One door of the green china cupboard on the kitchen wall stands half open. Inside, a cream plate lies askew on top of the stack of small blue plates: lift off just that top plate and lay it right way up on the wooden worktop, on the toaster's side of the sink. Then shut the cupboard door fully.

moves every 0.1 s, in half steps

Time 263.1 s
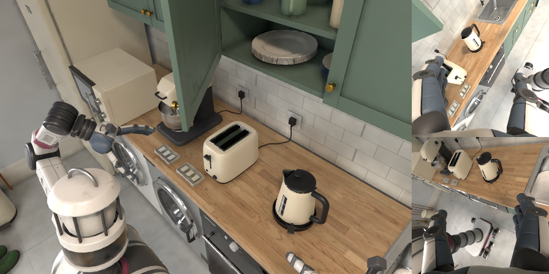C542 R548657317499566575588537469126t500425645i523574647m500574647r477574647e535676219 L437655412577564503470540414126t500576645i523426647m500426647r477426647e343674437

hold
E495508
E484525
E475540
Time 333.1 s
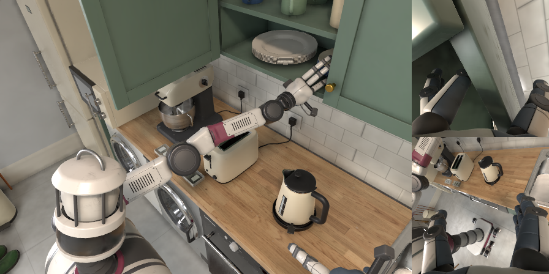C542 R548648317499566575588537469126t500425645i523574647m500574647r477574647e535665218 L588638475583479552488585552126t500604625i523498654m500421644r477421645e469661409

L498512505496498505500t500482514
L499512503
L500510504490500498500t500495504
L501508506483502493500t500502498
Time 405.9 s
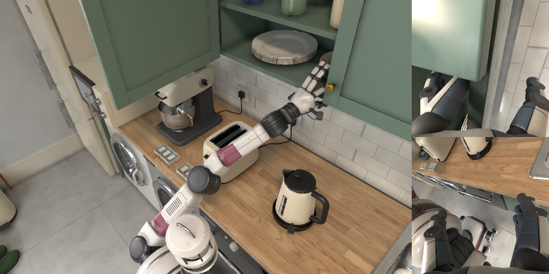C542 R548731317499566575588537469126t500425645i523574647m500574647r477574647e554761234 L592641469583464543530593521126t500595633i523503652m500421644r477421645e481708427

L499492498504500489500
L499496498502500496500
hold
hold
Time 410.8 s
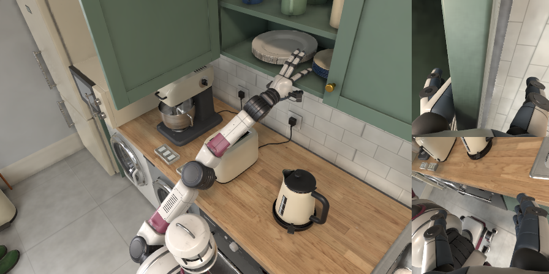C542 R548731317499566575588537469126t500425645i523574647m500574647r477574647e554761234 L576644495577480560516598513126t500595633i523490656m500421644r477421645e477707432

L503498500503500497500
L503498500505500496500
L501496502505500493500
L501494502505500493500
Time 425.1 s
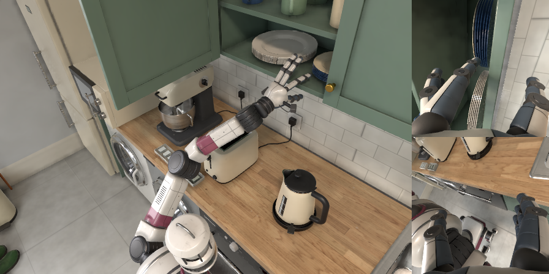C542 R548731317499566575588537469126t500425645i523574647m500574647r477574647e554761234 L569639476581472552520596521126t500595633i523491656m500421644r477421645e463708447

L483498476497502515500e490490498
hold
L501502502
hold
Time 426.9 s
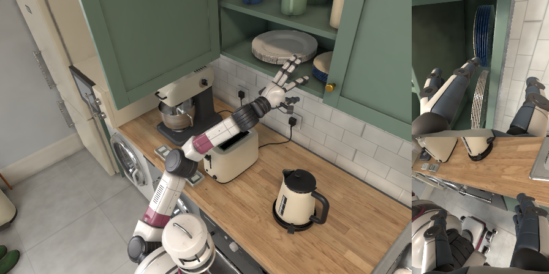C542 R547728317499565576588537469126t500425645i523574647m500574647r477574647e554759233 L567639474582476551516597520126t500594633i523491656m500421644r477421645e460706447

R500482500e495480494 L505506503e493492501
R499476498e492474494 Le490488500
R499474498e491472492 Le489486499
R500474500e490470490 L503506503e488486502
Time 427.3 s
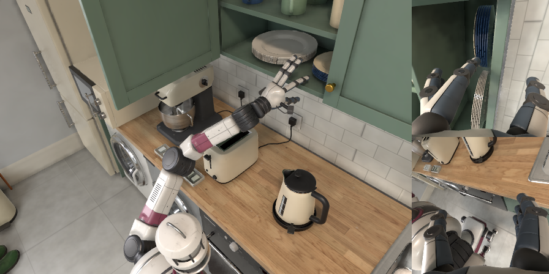C542 R547723316499565576588537469126t500425645i523574647m500574647r477574647e552754232 L568639474582476551516597520126t500594633i523491656m500421644r477421645e458703447

R500474500500500500500e490468490 L505508506500500503500e489486499
R497468500e488464489 Le486482496
R497466497e487460487 Le486482496
R500466500e484458487 Le485482494
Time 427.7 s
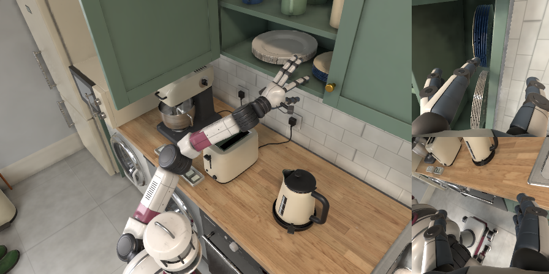C542 R547715316499565576588536470126t500425645i523574647m500574647r477574647e550746230 L568639475582476551516597520126t500594633i523491656m500421644r477421645e455700447

R500464500502500499500e484456487 Le486480493
R500460500e485454489 Le485480491
R499458498e487452490 Le485478491
R500458500e488450492 Le487480490
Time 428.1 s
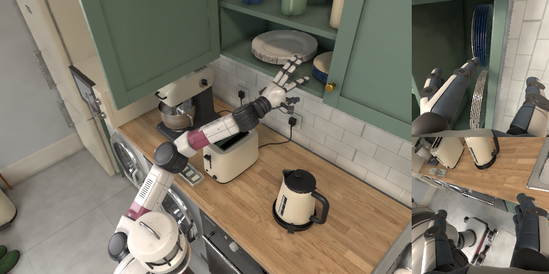C542 R547707316499565576588536470126t500425645i523574647m500574647r477574647e547736227 L568640475582476551516597520126t500594633i523491656m500421644r477421645e452695445

R500458500e488450492 Le487480490
R500460500e487452490 L500502500e488480489
R500462500e485454489 Le488480489
R500462500e485452489 Le488480489
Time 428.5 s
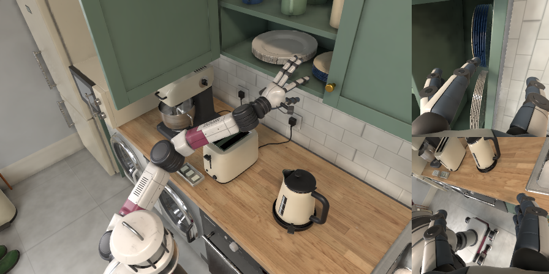C542 R547698316499565576588536470126t500425645i523574647m500574647r477574647e544726225 L568640475582476551516597520126t500594633i523491656m500421644r477421645e450691443

R500462500e485450489 L502502499e490478488
R501462502e485450489 L499500498e490478488
R501460502e485448489 Le491480489
R501458502e487444490 Le491478489
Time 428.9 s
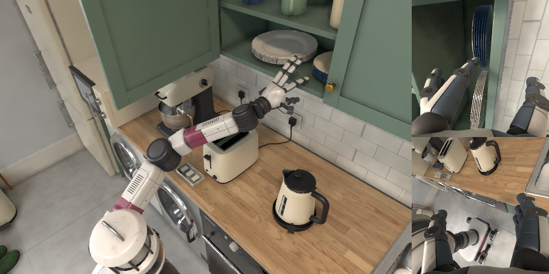C542 R547689316499565576588536470126t500425645i523574647m500574647r477574647e541715223 L568639474582476551516597520126t500594633i523491656m500421644r477421645e448686440

R503456500e485444489 Le491478489
R502456499e487444490 L500500500e492478491
R500454500e488442492 Le492480494
R501456502498500501500e489442493 L500500500e492480494
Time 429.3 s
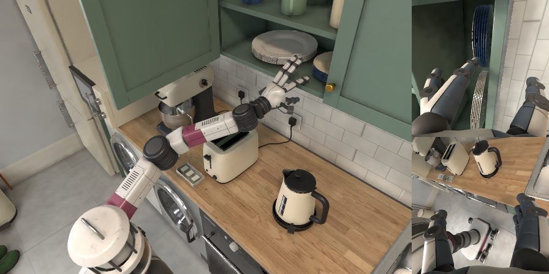C542 R547679317499565576588536470126t500425645i523574647m500574647r477574647e538703221 L568639474582476551515597520126t500594633i523491656m500421644r477421645e446682438

R503456503e491444495 Le492480496
R501460502e492450494 L500500500e493482498
R501460502e492452494 Le493482501
R503460500e492450494 Le493482501
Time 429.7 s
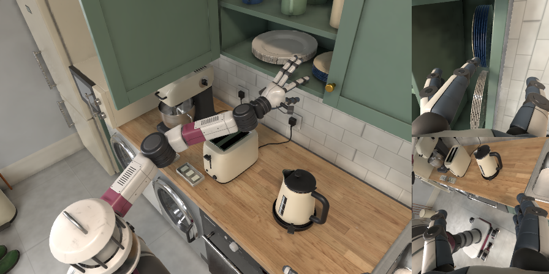C542 R548670317499565576588537470126t500425645i523574647m500574647r477574647e536691219 L568639474582476551515597520126t500594633i523491656m500421644r477421645e444678438

R501460502e493450495 L500498500e494482502
R501462502e495452497 Le493482504
R501464502e495454497 Le494482505
R500464500498502501500e497458497 L500500500e494486505
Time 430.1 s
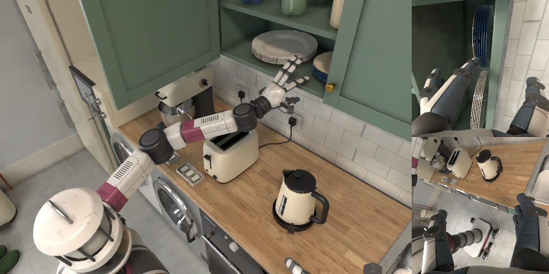C542 R548662317499565576588537470126t500425645i523574647m500574647r477574647e535681218 L568639474583477551515597520126t500595633i523491656m500421644r477421645e443674438

R500466500e499462498 Le495486504
R500468500500500500500e499466498 Le495490504
R500468500e499470498 Le497490505
R500472500e500472500 Le495490504
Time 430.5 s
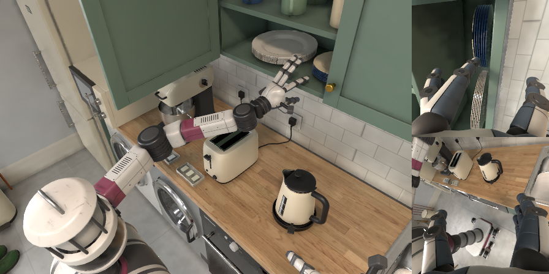C542 R548655317499566575588537469126t500425645i523574647m500574647r477574647e535673218 L568639474582476551515597520126t500594633i523491656m500421644r477421645e442671439

R500476500e500474500 Le497490503
R500476500e500476500 Le497492503
R501478502e500480500
R500484500e500482500 L500498500e498494501
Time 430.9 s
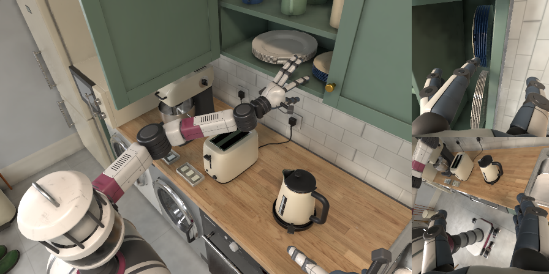C542 R548651317499566575588537469126t500425645i523574647m500574647r477574647e534668218 L568639474583477551515597520126t500595633i523491656m500421644r477421645e442670440

R500486500e500484500 Le498494501
R500486500e500486500
R500490500e500492500
R500494500e500494500
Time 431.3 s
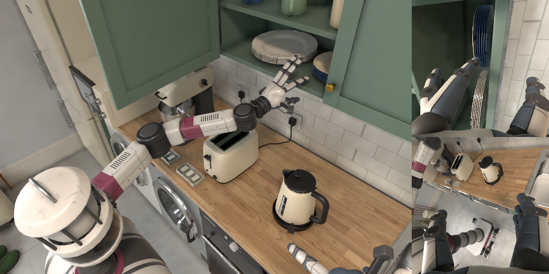C542 R548648317499566575588537469126t500425645i523574647m500574647r477574647e534666218 L568639474583477551515597520126t500595633i523491656m500421644r477421645e442669440

hold
hold
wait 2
Lt500498501i500494501
Lt500493505i500475502m500502501r500502501
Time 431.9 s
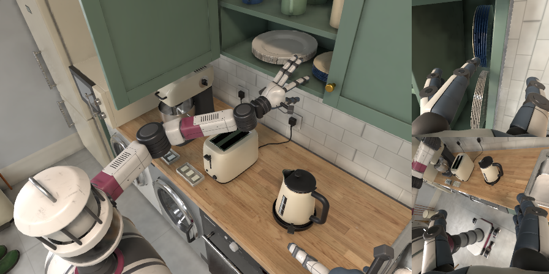C542 R548648317499566575588537469126t500425645i523574647m500574647r477574647e534665218 L568639474583477551515597520126t500594633i523490656m500421644r477421645e442669440

Lt500487509i500453497m500504501r500504501
Lt500484511i500445491m500505502r500505502
Lt500486508i500460491
Lt500491505
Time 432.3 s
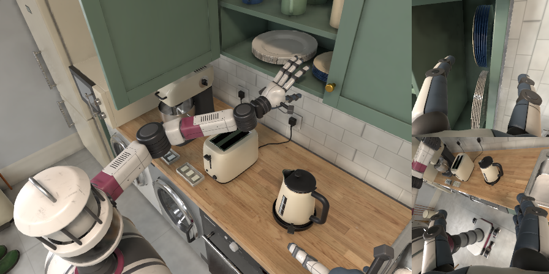C542 R548648317499566575588537469126t500425645i523574647m500574647r477574647e534665218 L568639474583477551515597520126t500580643i523438651m500425646r477425646e442669440

Li500488495
hold
Lt500501500i500495498m500502501r500497499
Lt500505498i500490495m500502499r500492496
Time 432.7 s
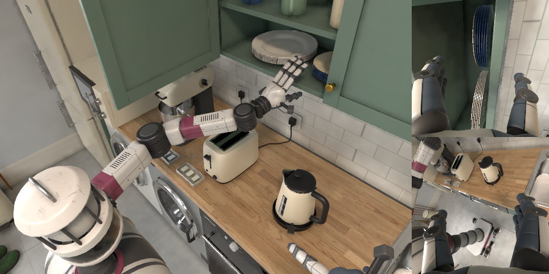C542 R548648317499566575588537469126t500425645i523574647m500574647r477574647e534665218 L568639474583477551515597520126t500576645i523427647m500426647r477425647e442669440

Li500491496m500501499r500492496
Lm500501499
Lm500505500
hold
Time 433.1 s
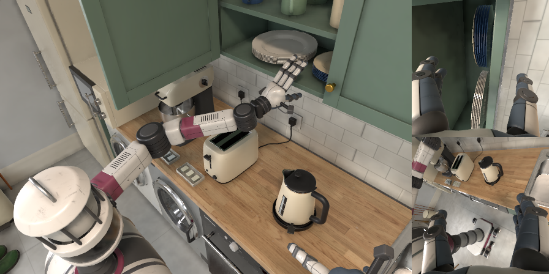C542 R548648317499566575588537469126t500425645i523574647m500574647r477574647e534665218 L568639474583477551515597520126t500581643i523418643m500429646r477418643e442669440

Lm500506501
Lm500506500
Lm500506500
hold
hold
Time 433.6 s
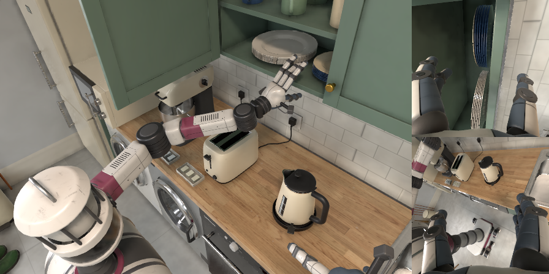C542 R548648317499566575588537469126t500425645i523574647m500574647r477574647e534665218 L568639474583477551515597520125t500581642i523418643m500438647r477418643e442668440

L501502492494502505500
L503504485488504510500
L505504478481506515500
L506504472478508518500
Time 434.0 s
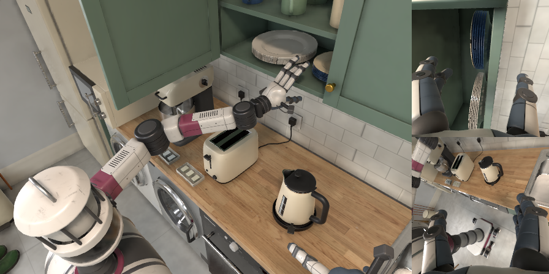C542 R548648317499566575588537469126t500425645i523574647m500574647r477574647e534665218 L569640471585486551509599511124t500581643i523418643m500439647r477418643e441664440

L507504474480508516500
L503504482485506513500
L502504490
hold
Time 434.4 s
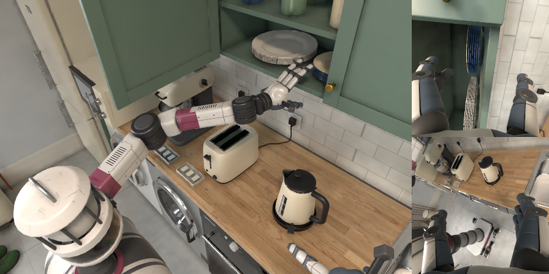C542 R548648317499566575588537469126t500425645i523574647m500574647r477574647e534665218 L569641467588499548501600500124t500581643i523418643m500439647r477418643e440657439

hold
hold
L525522503503500495500
L550542508507500489500
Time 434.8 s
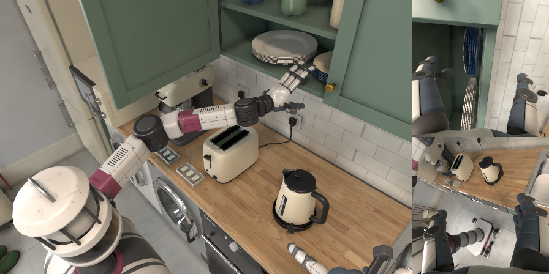C542 R548648317499566575588537469126t500425645i523574647m500574647r477574647e534665218 L573644467588496548503600502124t500581643i523418643m500439647r477418643e442659438

L554542512507500486500
R503500500 L544524516507500486500
L528510516
L519502510
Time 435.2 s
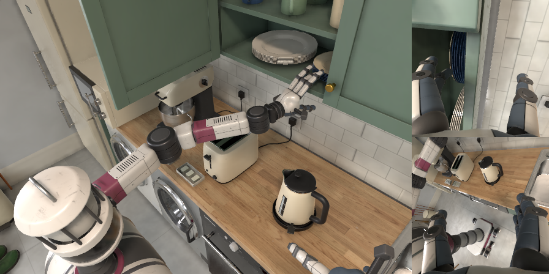C542 R548648317499566575588537469126t500425645i523574647m500574647r477574647e534665218 L581648471587488547510599505124t500581643i523418643m500439647r477418643e452667432

L514500507
L512502505
L508500504
L505500503
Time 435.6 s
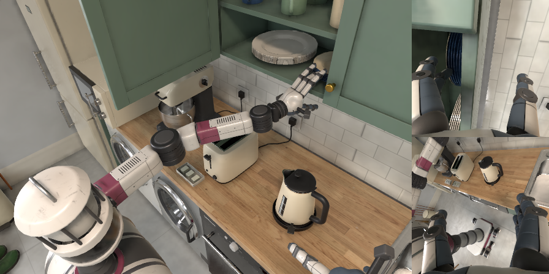C542 R548648317499566575588537469126t500425645i523574647m500574647r477574647e534665218 L584648472587488548510599506124t500581643i523418643m500439647r477418643e455667429

L504498502
L504496502
L501492502
L501490502
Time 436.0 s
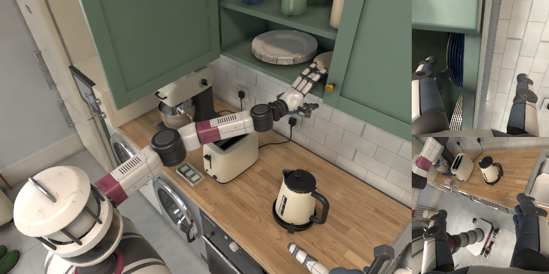C542 R548648317499566575588537469126t500425645i523574647m500574647r477574647e534665218 L584647472587488548511599506123t500581643i523418643m500441647r477418643e456666428

L503490503m500498500
L504492502m500496500
L503494500m500495500
Lm500494500
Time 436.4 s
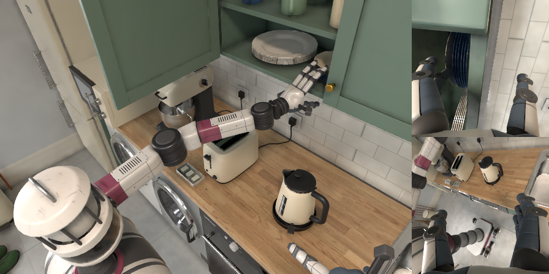C542 R548648317499566575588537469126t500425645i523574647m500574647r477574647e534665218 L585646473587488548511599506125t500581643i523418643m500438647r477418643e457665427

Lm500496500
Lm500498500
Lm500501499
Lm500502499
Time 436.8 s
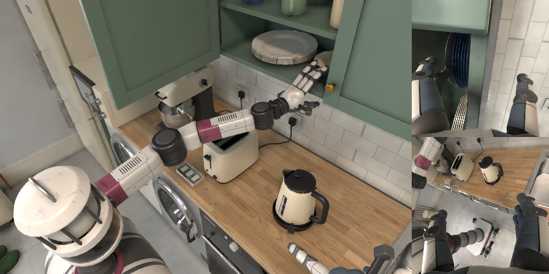C542 R548648317499566575588537469126t500425645i523574647m500574647r477574647e534665218 L585646472587488548510599506124t500581643i523418643m500439647r477418643e457665427

L501500502m500501498
L504498502m500501498
L507498502m500500499
L505498503m500498500
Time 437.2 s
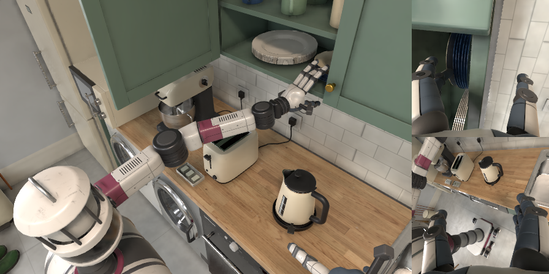C542 R548648317499566575588537469126t500425645i523574647m500574647r477574647e534665218 L585645473587488547511599506123t500581643i523418643m500440645r477418643e458665426

L505498503500500500500m500498502
L507498505m500502503
L507498502m500503503
L505498503m500502502
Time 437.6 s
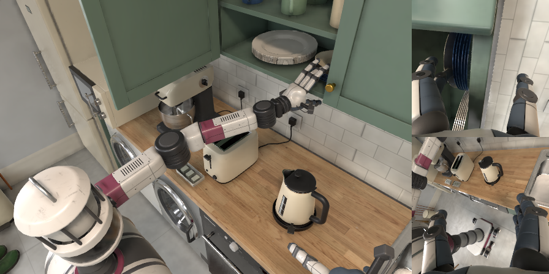C542 R548648317499566575588537469126t500425645i523574647m500574647r477574647e534665218 L586645474587488547511599506122t500581643i523418643m500441648r477418643e460664423

L504500502500500503500m500499501
L504500502498500504500m500497499
L504500502498500504500m500495497
L504500502498500504500m500494496
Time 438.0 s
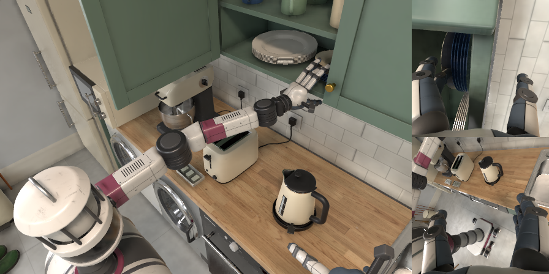C542 R548648317499566575588537469126t500425645i523574647m500574647r477574647e534665218 L587645474587490547508600505123t500581643i523418643m500440647r477418643e462663421

L503500500497500505500m500494496
L500498500494500508500m500494496
L500498500495500509500m500496498
L498498501495500509500m500497500r500501501
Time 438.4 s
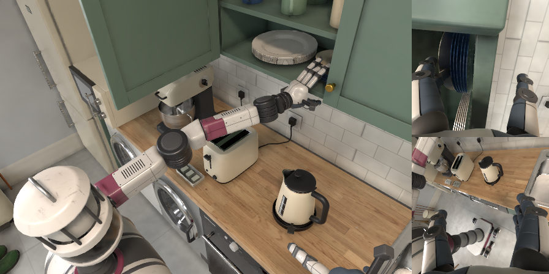C542 R548648317499566575588537469126t500425645i523574647m500574647r477574647e534665218 L588645474588496548503600502126t500581643i523417643m500437644r477417642e463659418

L496498498495498512500m500502503
L492498496491498515500m500506504r500503502
L491496495490500516500m500506504
L491496495490502516500m500506504r500501500
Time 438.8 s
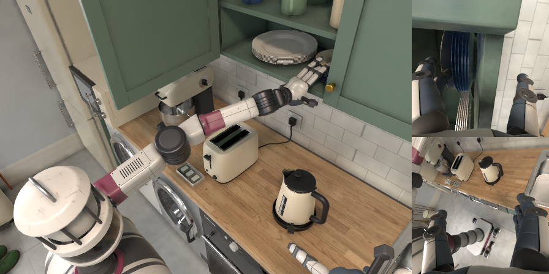C542 R548648317499566575588537469126t500425645i523574647m500574647r477574647e534665218 L586644474587508548493600496120t500581642i523417643m500443648r477419644e462655418

L495498494493502511500m500501502r500499499
Lm500495499
Lm500492496
Lm500493496
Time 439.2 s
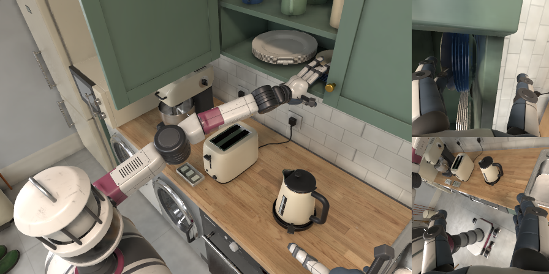C542 R548648317499566575588537469126t500425645i523574647m500574647r477574647e534665218 L586644473587512547490599494121t500581643i523417643m500442648r477418643e462654417

Lm500494496
Lm500494496
Li500508503m500493496r500509503
Lm500493498
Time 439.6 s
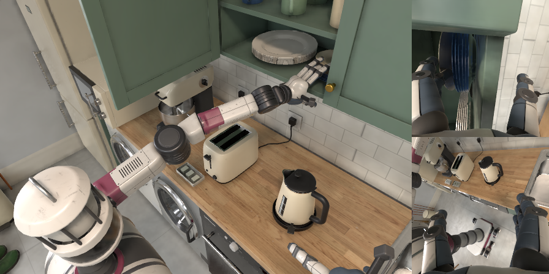C542 R548648317499566575588537469126t500425645i523574647m500574647r477574647e534665218 L586644473587512547490599494123t500581643i523420643m500440645r477420643e462654417

Li500510504m500493500r500513505
L500500500i500513504m500497501r500517506
Li500515505m500499502r500518506
Li500517505r500518505
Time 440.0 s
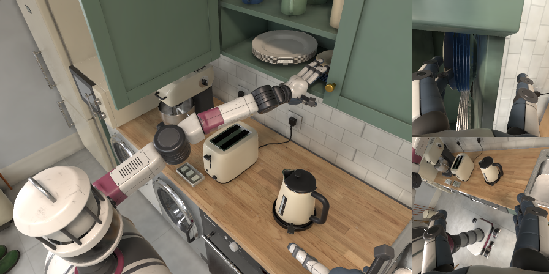C542 R548648317499566575588537469126t500425645i523574647m500574647r477574647e534665218 L585644473587511547490599494116t500581643i523427646m500448648r477428647e462654417

Li500518505m500492500r500517505
Li500518505m500486498r500516504
hold
hold
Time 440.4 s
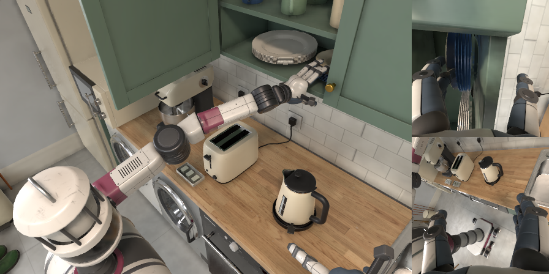C542 R548648317499566575588537469126t500425645i523574647m500574647r477574647e534665218 L585643473587511547490599494113t500581643i523430647m500450648r477431648e462654417

L500504500i500499499m500486497r500498499
L497500500m500482497r500497498
L496496498i500499498m500482496r500497497
L495492497i500503500m500482496r500501499
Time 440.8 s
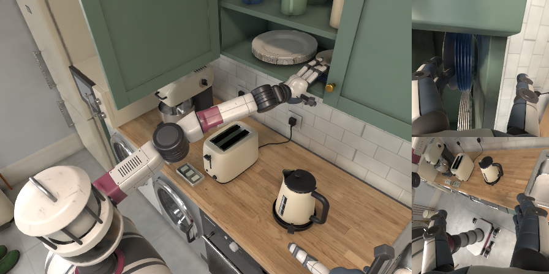C542 R548648317499566575588537469126t500425645i523574647m500574647r477574647e534665218 L585643473587512547490599494119t500581643i523424644m500444648r477424644e461653418

L492492496i500509502m500482495r500506501
L491494495i500514505m500482496r500512505
L489494493
L488496495
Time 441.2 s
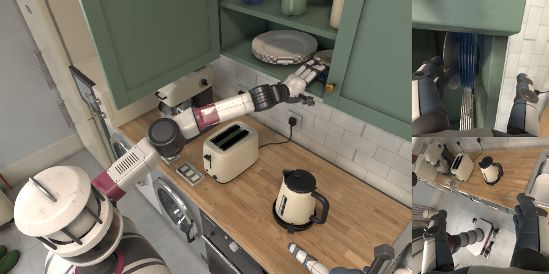C542 R548648317499566575588537469126t500425645i523574647m500574647r477574647e534665218 L583642472587512547490599494118t500581643i523427645m500445648r477426645e457650422

L486496493
L485496491
L485498491
L485500491
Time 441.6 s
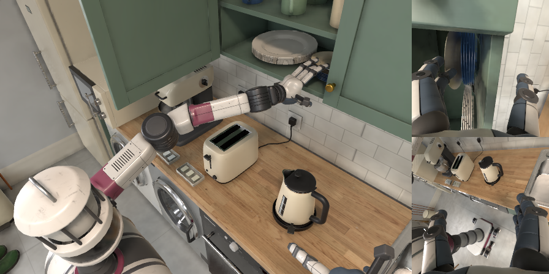C542 R548648317499566575588537469126t500425645i523574647m500574647r477574647e534665218 L580642470587512547490599494117t500581643i523427646m500446648r477427646e453648426

L485498491
L485496491
L486496493
L486498493
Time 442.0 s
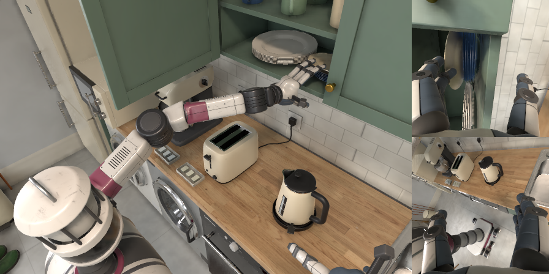C542 R548648317499566575588537469126t500425645i523574647m500574647r477574647e534665218 L577641468587512547490599494117t500581643i523428646m500446648r477427646e448646429

L486498493
L486498493
L491498495
L493500498i500497500m500493497r500504502
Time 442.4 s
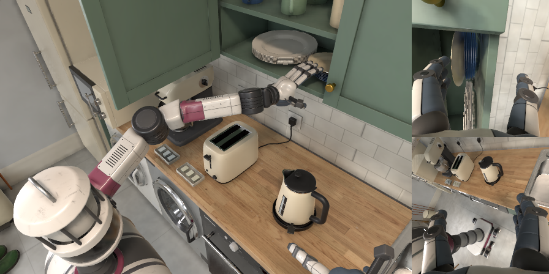C542 R548648317499566575588537469126t500425645i523574647m500574647r477574647e534665218 L574641467587512547490599494126t500581643i523436648m500429645r477434648e445645431

Lm500506500r500497499
Lm500509502
Li500498499
Lm500503501
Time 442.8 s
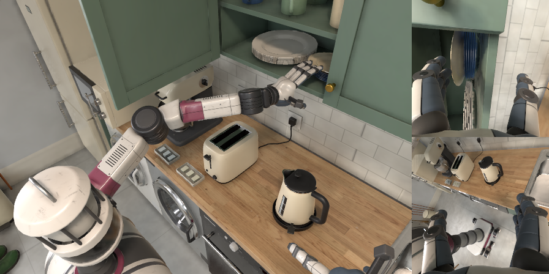C542 R548648317499566575588537469126t500425645i523574647m500574647r477574647e534665218 L574641467587512547490599494126t500581643i523429647m500438646r477430647e445645431

Lr500499500
L486498493m500501500
L468496483
L451492475502500499500
